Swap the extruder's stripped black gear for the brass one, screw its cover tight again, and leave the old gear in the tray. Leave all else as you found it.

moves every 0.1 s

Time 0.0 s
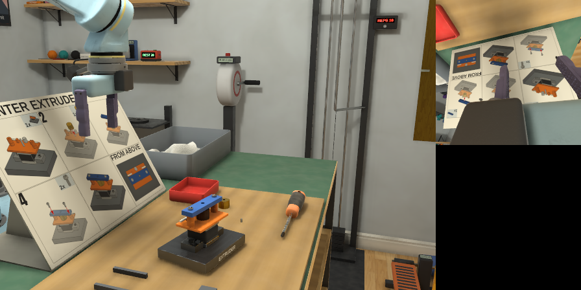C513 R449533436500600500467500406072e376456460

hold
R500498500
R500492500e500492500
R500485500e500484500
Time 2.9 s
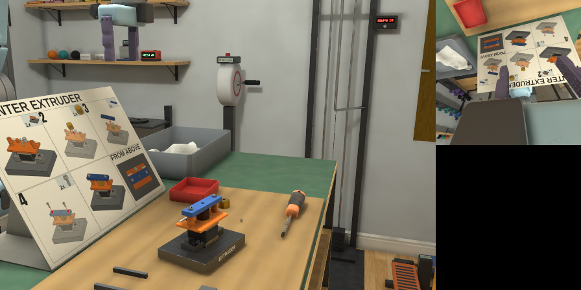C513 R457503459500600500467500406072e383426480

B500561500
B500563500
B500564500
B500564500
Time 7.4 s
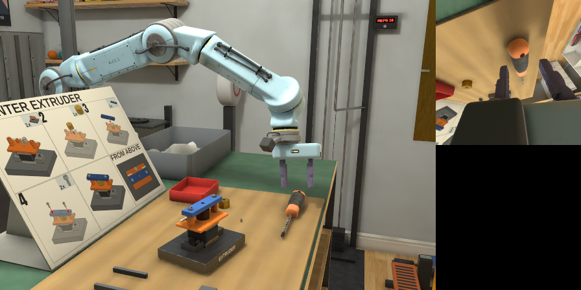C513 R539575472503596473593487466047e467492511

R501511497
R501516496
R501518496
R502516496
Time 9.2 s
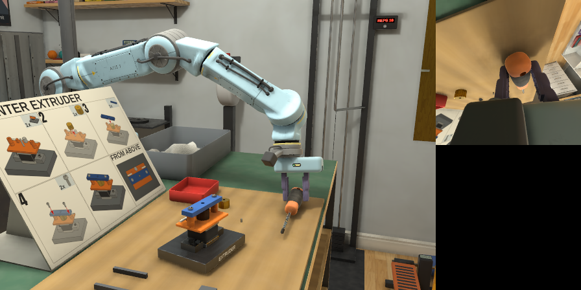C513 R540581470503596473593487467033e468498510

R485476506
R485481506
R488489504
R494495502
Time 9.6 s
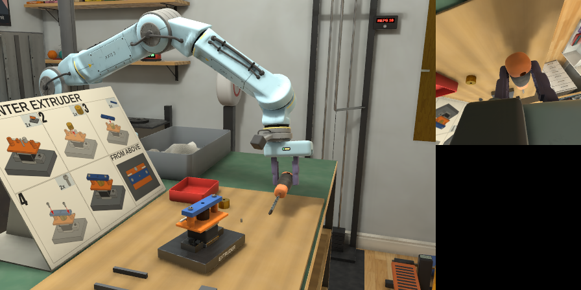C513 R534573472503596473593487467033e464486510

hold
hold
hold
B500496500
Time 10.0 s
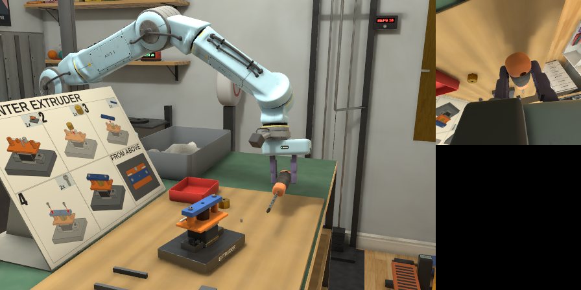C513 R533572472503596473593487467033e463485510

B500486500
B500472500
B500459500
R499500499 B500449500
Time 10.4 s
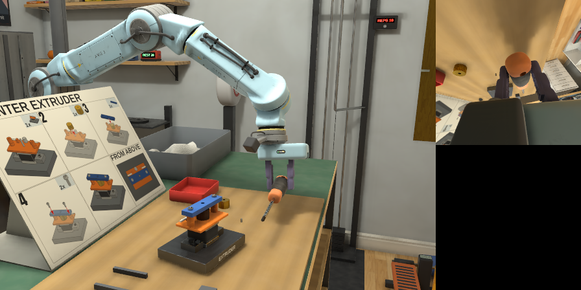C513 R528573459503596473593487467033e460485500

B500445500
B500445501
B500449501
B500457500
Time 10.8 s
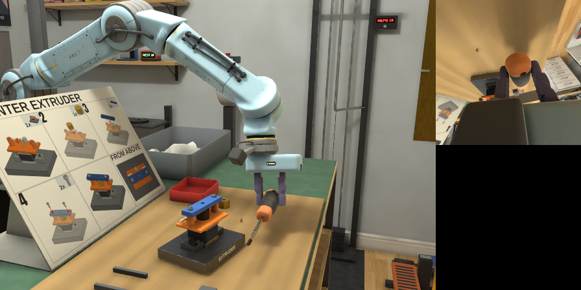C513 R521573437503596473593487467033e452485478

B500468500
B500483500
R501500502499500500500
hold
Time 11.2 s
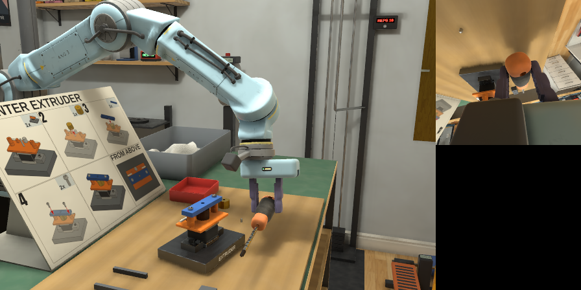C513 R518573431503596473593487467033e449485469

hold
hold
hold
hold
R497491498503504499500
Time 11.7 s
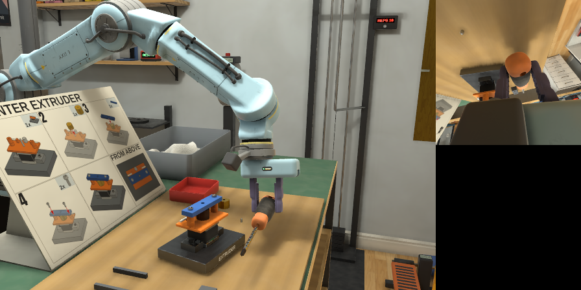C513 R519573431503596472593487467033e449485469

R494481496506508497500
R491467493510513495500
R488458491514518494500
R485454488516521491500
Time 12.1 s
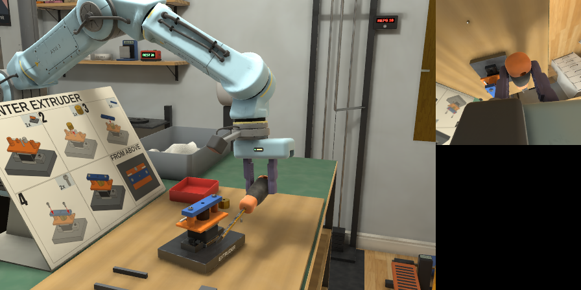C513 R515560428506599486584488447033e442478464

R484453486517522488500
R483454485518521486500
R482459484517519485500
R481464482516517482500
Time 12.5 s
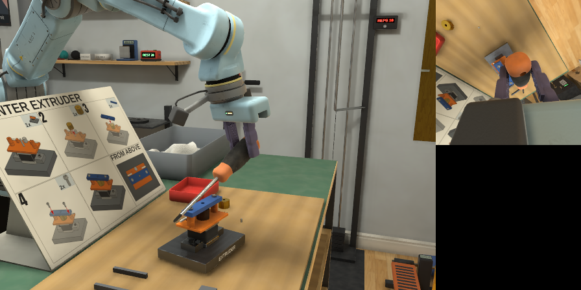C513 R508540422525597507560490421033e426468455

R480467480516516479500
R479474478515514478500
R479480477515512476500
R477488476514510474500
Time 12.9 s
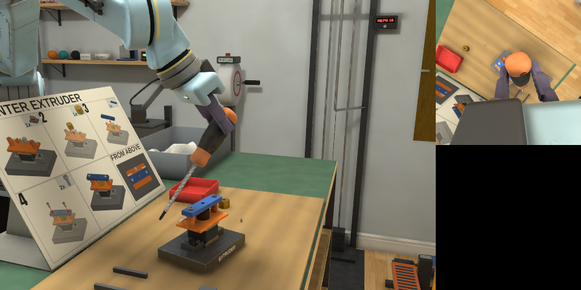C513 R499529412558579519539494408033e403463444

R475496475513507473500
R474504474512505472500
R474511473511503472500
R475520475510501473500
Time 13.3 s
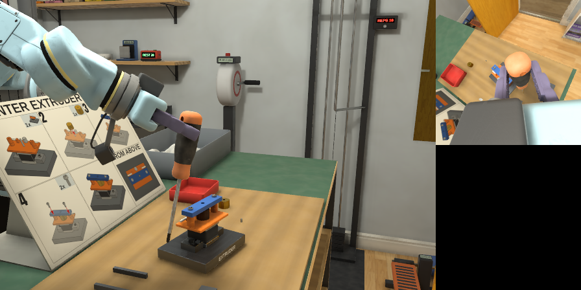C513 R488530401585546525529498404033e377479427

R478526479509500477500
R485525486506500484500
R492520493503500491500
R497512498
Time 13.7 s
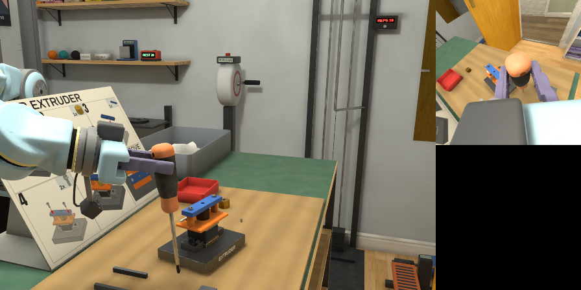C513 R481539395594521529529500404033e365504418

R499505499501500499500
hold
hold
hold
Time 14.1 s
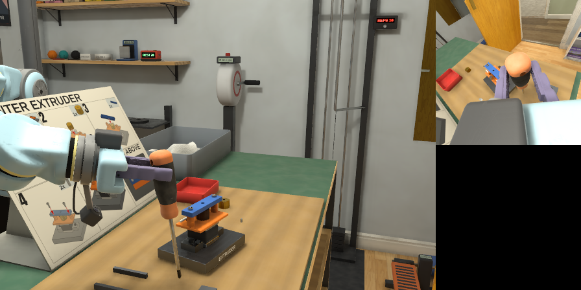C513 R481541395594520529529500404033e364505418

R500502500
R500504500
R500505500
R500505500
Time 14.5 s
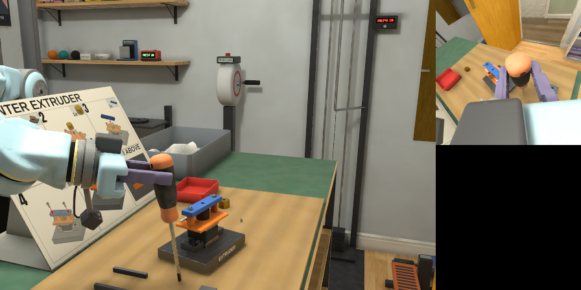C513 R481542395594520529529500404033e364506418

R500505500
R500506500499500501500
R499507499498500507500
R498508498496500514500
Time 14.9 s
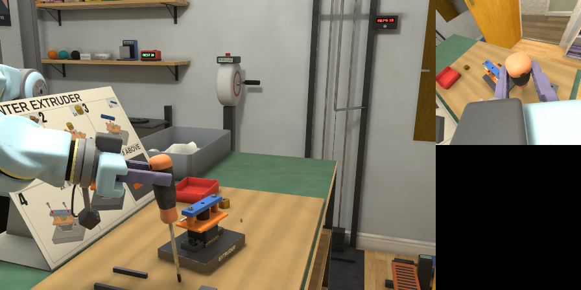C513 R481543395593522529530500404033e365505418

R497508498495500518500
R496509499495501519500
R495510498494501520500
R495509498494500519500
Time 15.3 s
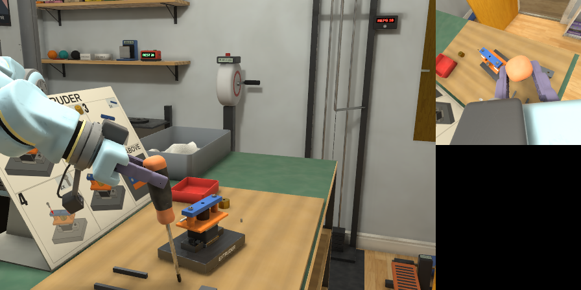C513 R478544394583549525530499404033e372489423

R496509498495500519500
R495510498495501520500
R495510499495501520500
R496510499495500519500
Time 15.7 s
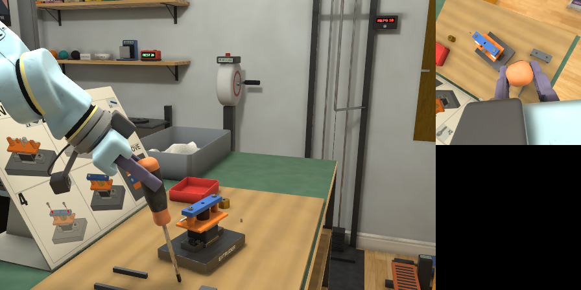C513 R476545393570568521529500404033e382476429

R496510499495500519500
R496510499495500519500
R496510499495500519500
R496510499495500519500
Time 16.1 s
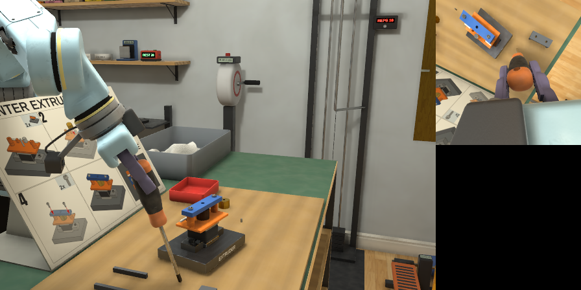C513 R473546393548587514529500404032e393469436

R495511499495500519500
R495511499495501518500
R498509500497501512500
hold
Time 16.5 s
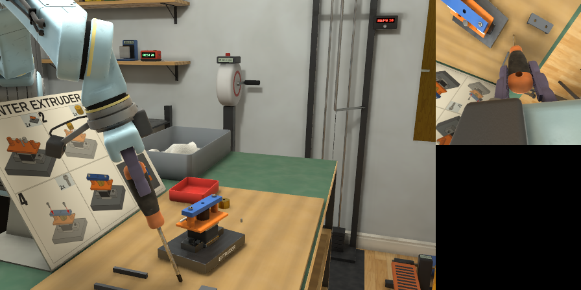C513 R472547392531595507529498404031e402467441

hold
R500499502502501503500
R502490503502505504500
R508479504502515505500
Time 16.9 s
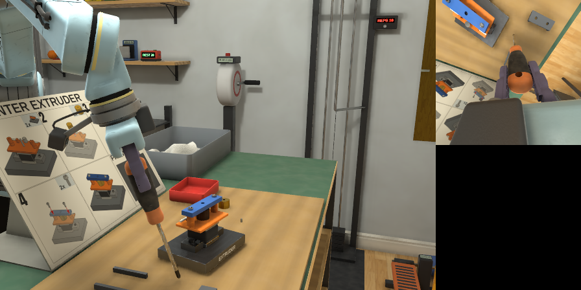C513 R473544392528596507522501403031e404466443

R513472506502524506500
R515472508503529507500
R515473507503530507500
R514475507502530507500
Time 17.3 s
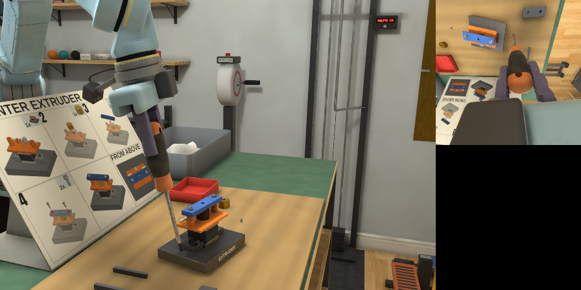C513 R479532395520598501478505403031e413461451

R515475507502530507500
R515476508503530507500
R514478507503531506500
R512481507503531505500
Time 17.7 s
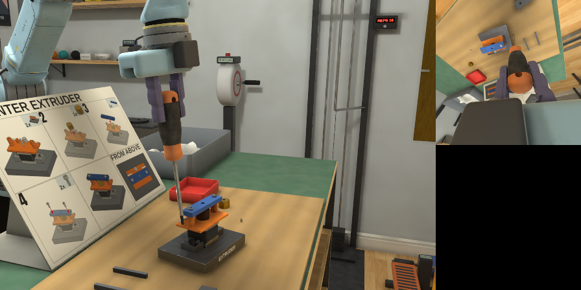C513 R485521398510600497435504424031e423462458

R511483507503531504500
R509488507502530504500
R508491507502531504500
R507493506502531502500
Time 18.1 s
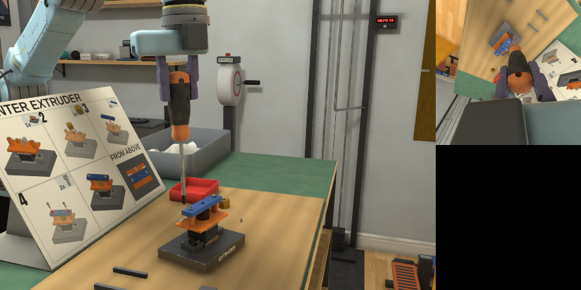C513 R489515402503600497407502463031e430466461

R506497505501531501500
R504499506501532501500
R504501507501531501500
R503502506501531501500
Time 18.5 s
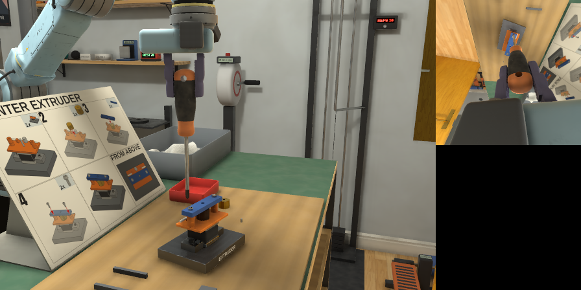C513 R491515404500600498401501510031e434468464

R502503504500530500500
R502503504500525500500
R501502504500519500500
R501501502500511500500
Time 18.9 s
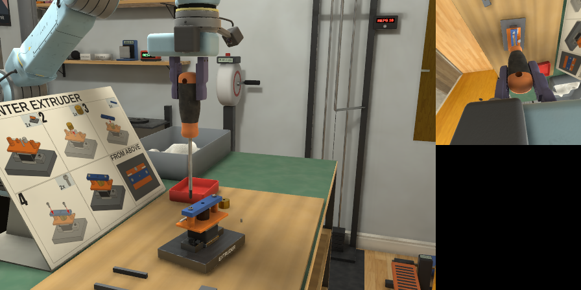C513 R492517406500600497410501543031e435468466

hold
hold
hold
hold
R499500499500507500500
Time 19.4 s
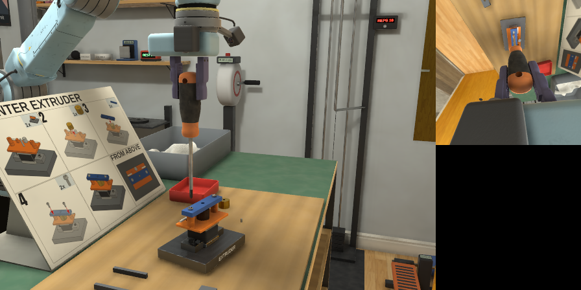C513 R492516406500600497411501546031e436468466

R497501499500516500500
R496502499501527500500
R495502498501536500500
R495503497501543500500
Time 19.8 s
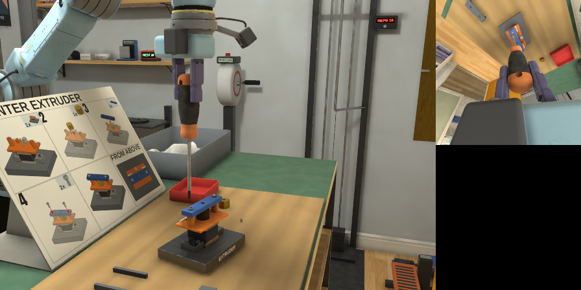C513 R490517405499600498441501581031e436468467

R494503498501547500500
R494503498501547500500
R494503498501546500500
R495503498500543500500
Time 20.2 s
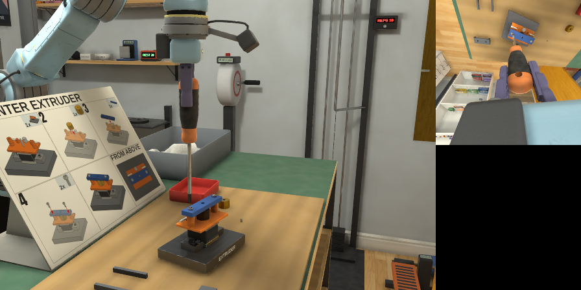C513 R487519404499600500509500600031e438469469

R496502498500539500500
R496501498500529499500
R497501499500519499500
R499500500500509500500
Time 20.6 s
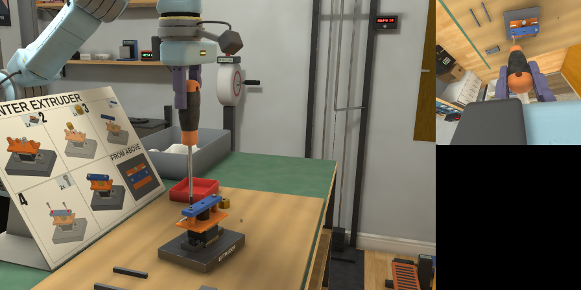C513 R486519403500600500545500589031e439469470

hold
R500500499500501500500
hold
hold
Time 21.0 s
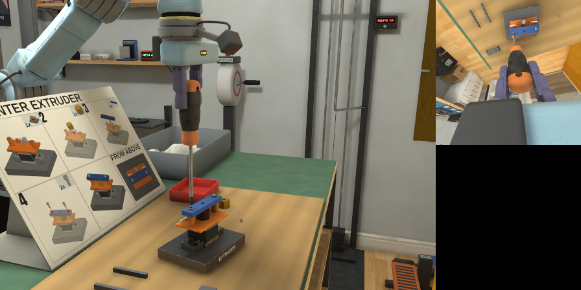C513 R486519403500600500547500588031e440469470

R499505501
R498509501500496500500
R502506500500476500500
R506502498500455500500
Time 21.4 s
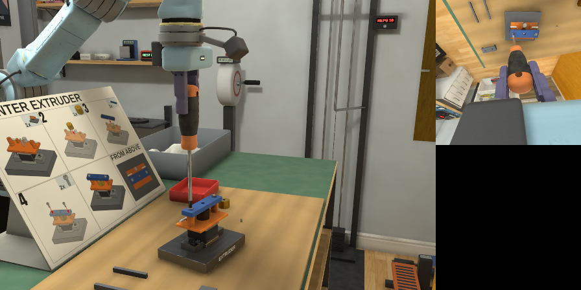C513 R486521403500600500524500597031e439469470

R507502498500448500500
R507502500500445500500
R507502502500445500500
R507502503500446500500
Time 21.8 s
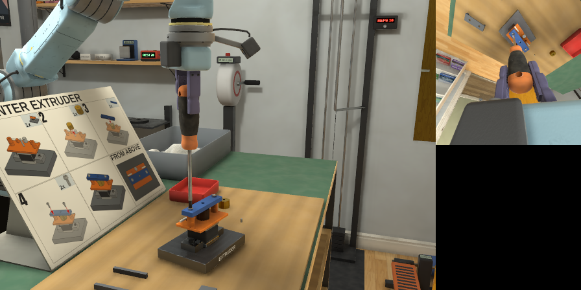C513 R490521404500600500445500584031e437470466

R506502504500447500500
R505502506500444500500
R503501507500445500500
R501501508500444500500
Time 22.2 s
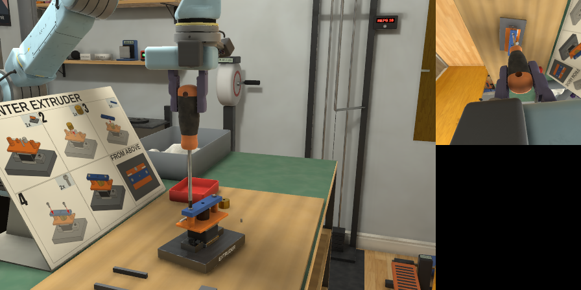C513 R492521407500600500401500515031e435468465

R500501507500445500500
R498501507500444501500
R497501507500445501500
R494501506500445501500
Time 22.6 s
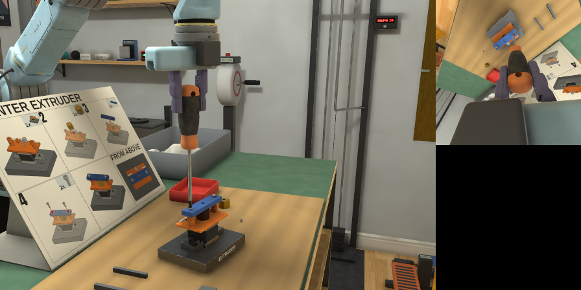C513 R491521410500600500424500435031e431464464

R493501505500446501500
R492501504500446501500
R491501502499447501500
R491501501499447501500
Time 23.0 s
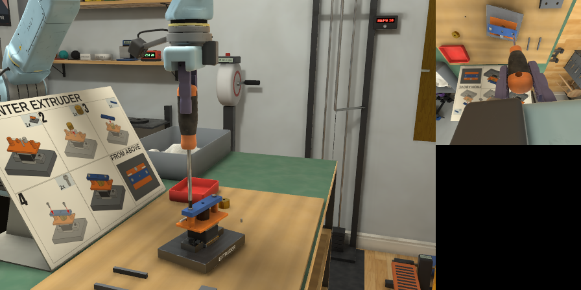C513 R488521412501600500498500400031e426460463

R491501499500447501500
R492501497500449501500
R492501496499450501500
R493501495499450501500
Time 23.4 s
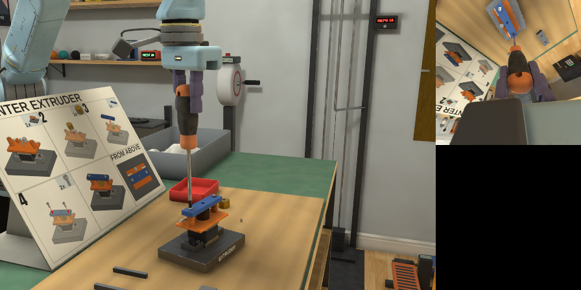C513 R485521411501600500569499428031e420459460

R494501493500451501500
R494500493500455501500
R496496495500472501500
R498492498500495501500
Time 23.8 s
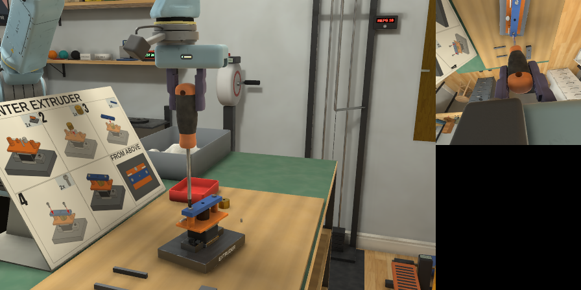C513 R483520408500600501596500473031e418460456

R501494502499520501500
R504497506499539501500
R504499506500548500500e505498506
R505500504500550500500
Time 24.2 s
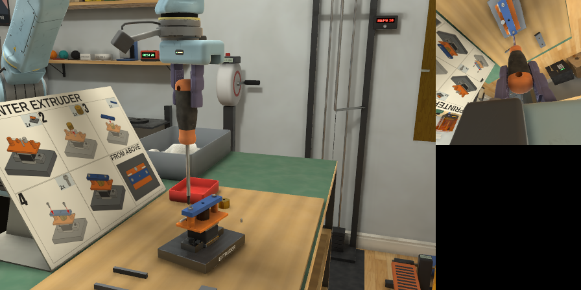C513 R485519411500600500565500424031e420459459

R506500503500550500500
R508500503500552501500
R508499501500552501500
R508500499500553500500
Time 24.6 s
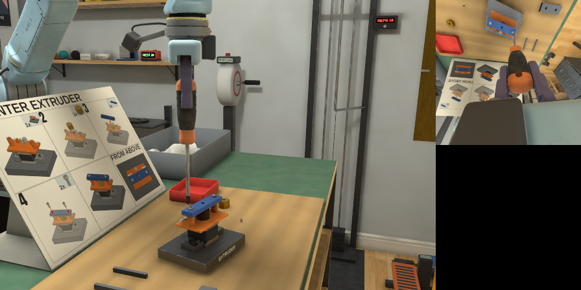C513 R488519411500600500491500400031e425460462

R508500499500554500500
R507500497500554501500
R506500495500555501500
R505501494500555500500
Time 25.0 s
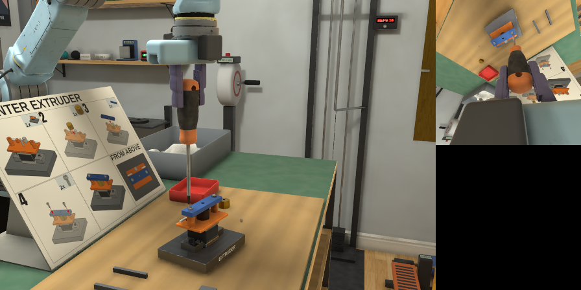C513 R491519410499600500419499441031e430464464

R503500493500556500500
R501500492500555501500
R501500492500556501500
R499500493500556500500
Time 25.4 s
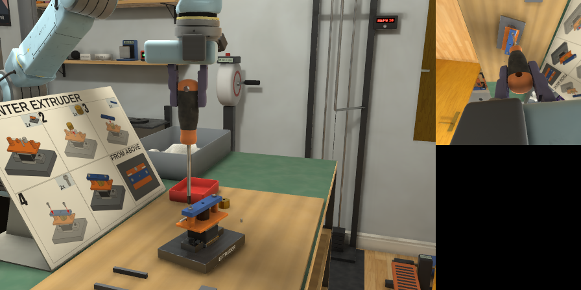C513 R492519406499600500402499521031e435468464

R497500493500555500500
R495500494501555500500
R494501494500555500500
R493500496500554501500
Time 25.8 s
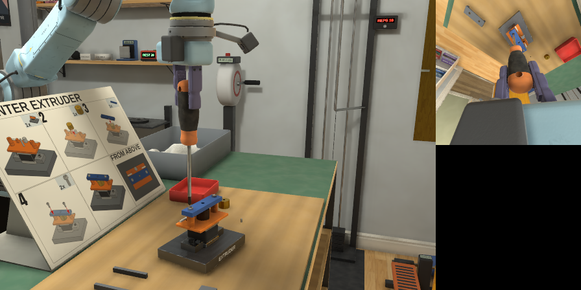C513 R489519404500600500451500587031e436470465

R493499498500552501500
R493500499500552500500
R493500501500553500500
R493500502500550500500
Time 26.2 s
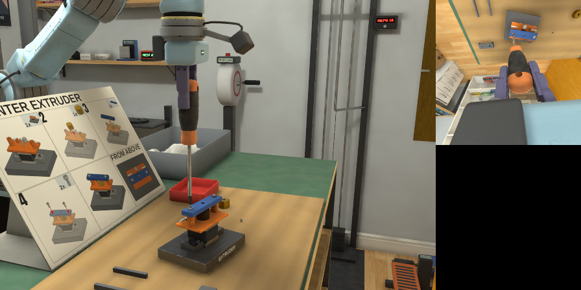C513 R486519403500600500528500596031e438469468

R496500501500533500500
hold
R499500500500502500500
hold
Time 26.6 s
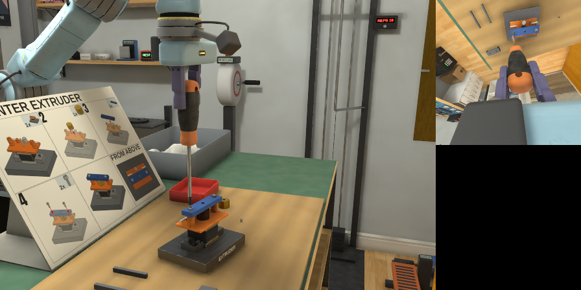C513 R485519403500600500547500588031e439469470

hold
R501504501
R501508501500496500500
R504506500500477500500
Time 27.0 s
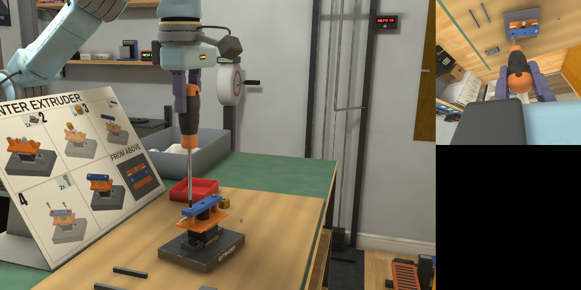C513 R486521404500600500541500591031e439469471

R506503498500456500500
R507502499501447500500
R507502500501446499500
R507502502500446500500
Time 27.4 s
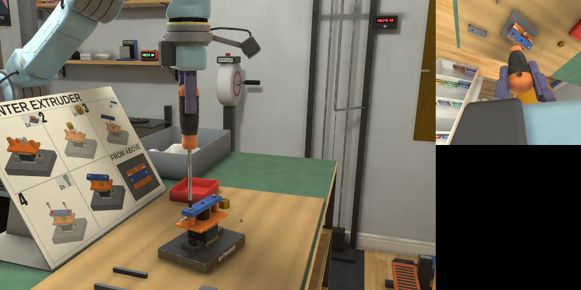C513 R489521404500600500464500593031e437470467

R506502503500447500500
R505502504500445500500
R504502505501445500500
R503502506501444500500
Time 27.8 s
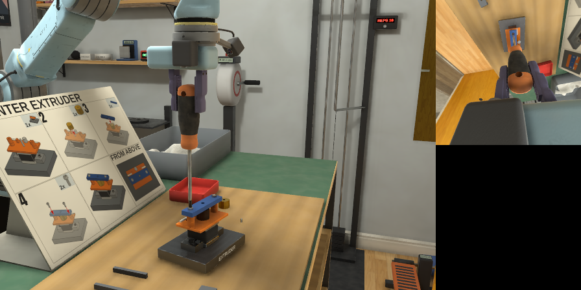C513 R491521406500600500407500536031e435469465

R501502508500444500500
R500502508500444500500
R498502508500445501500
R497502507500445501500
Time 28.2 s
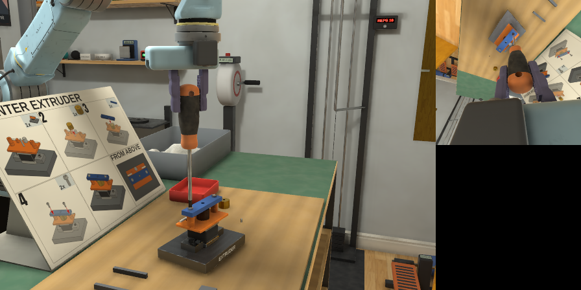C513 R491521409500600499412500453031e432465465

R494501506500444500500
R493501505501445501500
R492501504500446501500
R492501503500447501500
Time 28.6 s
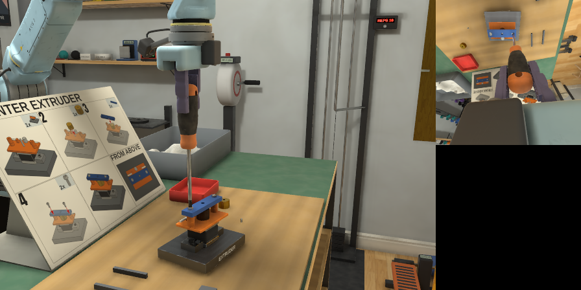C513 R489521412501600499476500403031e427461464

R491501501500446501500
R491501499500447501500
R491501497500449501500
R492501496500449501500
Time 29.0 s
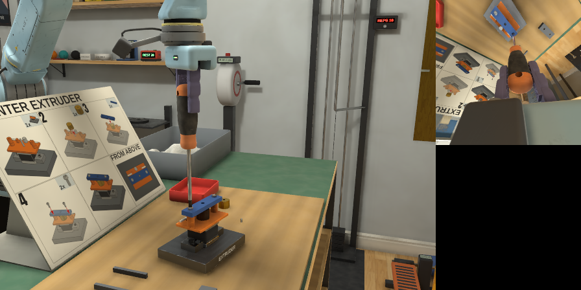C513 R486521411501600500554499416031e421459461

R493501495500450501500
R494501494500452501500e491504487
R495500493500455501500
R496496495500472501500
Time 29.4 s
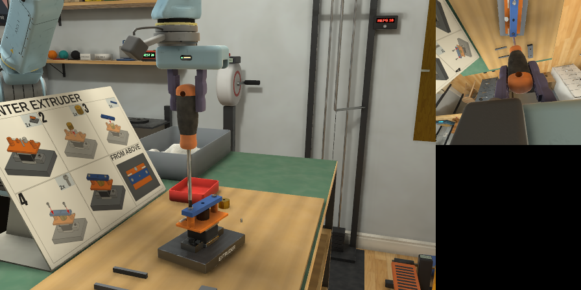C513 R484521409501600500594499466031e417460456

R498492499500495501500
R500493502500520501500
R503498505500539501500
R505500506500548500500
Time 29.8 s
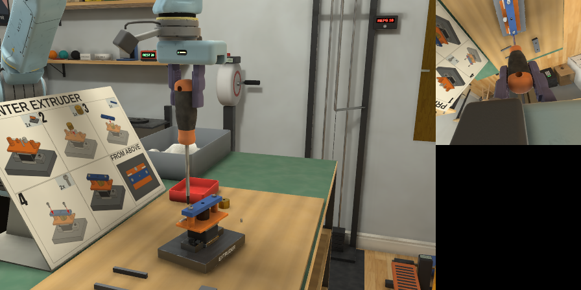C513 R484519410500600500578500438031e419459458

R506499505499551500500
R506499503500551501500
R507500502500551501500
R507500501500551500500
